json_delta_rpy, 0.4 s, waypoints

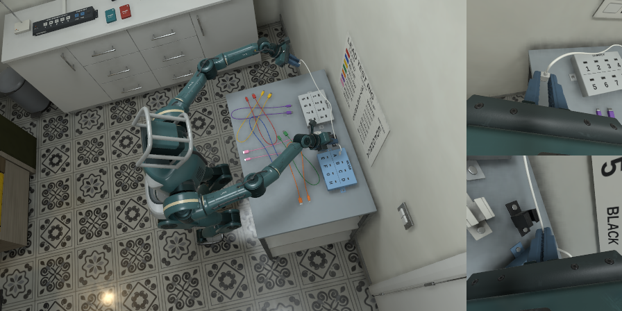R 770 -14 58, 79 6 -62, 62 -11 78, 2. L 712 433 116, 72 -28 -63, -35 -94 1, 15. Base. Camera 402 -697 1699, -6 41 -91, 97 -20 -16

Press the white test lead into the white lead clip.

{"right": {"position": {"x": -3.6, "y": 1.2, "z": -12.5}, "rotation": {"roll": 0.0, "pitch": -0.5, "yaw": 0.0}, "grip": 0.00}, "left": {"position": {"x": 0.0, "y": -0.2, "z": 0.2}, "grip": 0.00}, "base": {"forward": 0.0, "left": 0.2, "turn_left": 0.0}}
